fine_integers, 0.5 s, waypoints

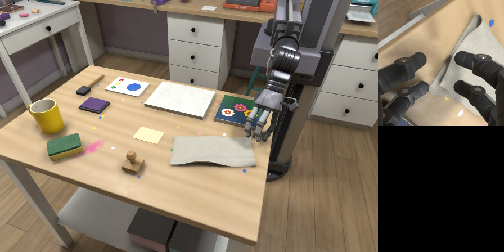R 52 688 791, 11 54 -84, 45 72 53, 29, tips 18 -22 146, 18 23 147, -18 22 147, -18 -22 147. Camera 72 1314 1340, 24 -71 -66, -94 -33 1
5186,68775,79138,-7393,-28922,-8931,2899,1842,-2249,14646,1842,2250,14655,-1842,2230,14661,-1842,-2217,14675

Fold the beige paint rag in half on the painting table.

6944,71252,80736,-7359,-28304,-10598,2923,1842,-2259,14645,1842,2214,14647,-1842,2243,14655,-1842,-2210,14669
